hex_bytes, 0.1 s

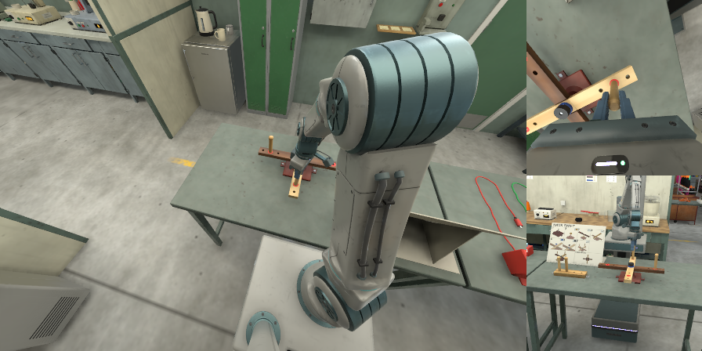R 143 574 412, 0 100 0, -61 0 -79, 17. Base. Camera 728, 0 82 58, 100 0 0

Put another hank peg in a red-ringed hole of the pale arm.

7FD7FB7C87F080A800FFF800800800
